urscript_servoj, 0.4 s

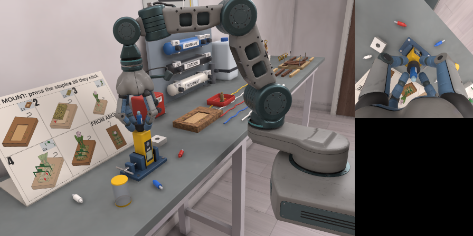R joints 17 -51 15 84 0 80 -40, 545 169 1012, 0 0 -100, 28 96 0, 44, tips 0 -32 157, 32 0 157, 0 31 157, -31 0 157. Torso joints 531. Base. Camera 106 763 1307, 43 -82 -37, -90 -44 -7
servoj([0.2998, -0.8902, 0.2658, 1.4730, 0.0017, 1.4017, -0.6941])
rq_move(185)
set_thumb([0.000, -0.032, 0.157])
set_index([0.032, 0.000, 0.157])
set_middle([0.000, 0.031, 0.157])
set_ring([-0.031, 0.000, 0.157])
set_torso([0.531])
set_base([0.000, 0.000, 0.0000])

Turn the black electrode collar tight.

servoj([0.3519, -0.9504, 0.2938, 1.4329, -0.0114, 1.4144, -1.5498])
set_index([0.031, 0.000, 0.157])
set_ring([-0.032, 0.000, 0.157])
set_base([0.000, 0.000, 0.0002])
